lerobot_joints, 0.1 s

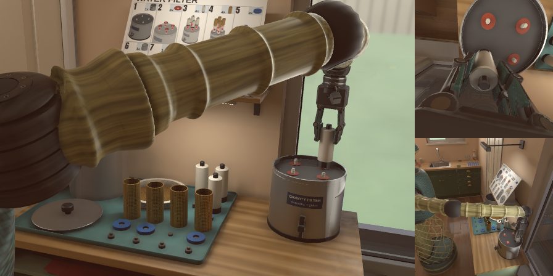R joints 108 37 51 51 -61 -79 12, 964 -499 278, 0 0 -100, 10 99 0, 41. Torso joints 731. Base. Camera -293 -593 631, 89 33 -30, 36 -93 3
{"j1.pos": 107.7, "j2.pos": 37.2, "j3.pos": 51.2, "j4.pos": 50.7, "j5.pos": -61.1, "j6.pos": -78.6, "j7.pos": 11.5, "grip.pos": 37, "t1.pos": 730.6, "forward.pos": 0.0, "left.pos": 0.0, "turn_left.pos": 0.0}

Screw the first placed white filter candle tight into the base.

{"j1.pos": 109.1, "j2.pos": 36.2, "j3.pos": 47.2, "j4.pos": 50.8, "j5.pos": -57.8, "j6.pos": -77.3, "j7.pos": 36.3, "grip.pos": 35, "t1.pos": 730.7, "forward.pos": 0.0, "left.pos": 0.0, "turn_left.pos": 0.0}
